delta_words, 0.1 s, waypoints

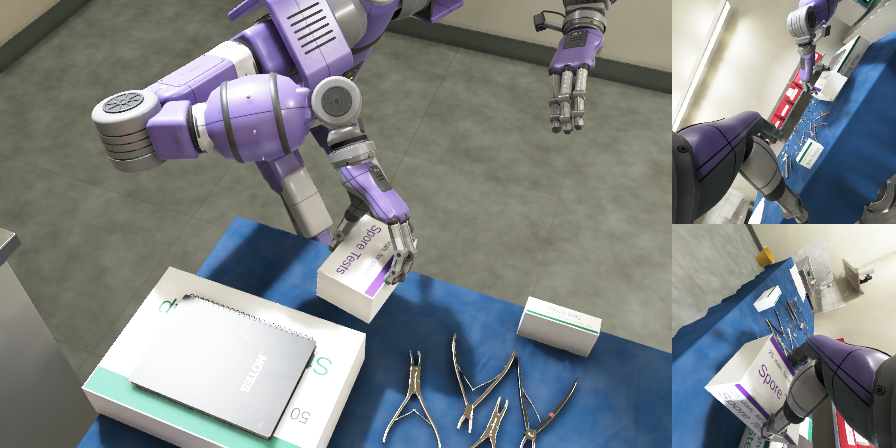R 40 743 588, -28 85 -45, 85 0 -52, 88, tips 15 -4 125, 21 100 126, 4 97 125, -13 94 122. L 366 677 813, 14 80 -58, 54 43 72, 96, tips 15 12 123, 21 -106 124, 4 -106 125, -13 -107 122. Camera 870, 0 75 66, 100 1 0

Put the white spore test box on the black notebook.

R left 6 up 16 near 4 cw 6 close 15t500509502i500495501m500495500r500500500 L right 0t500500500
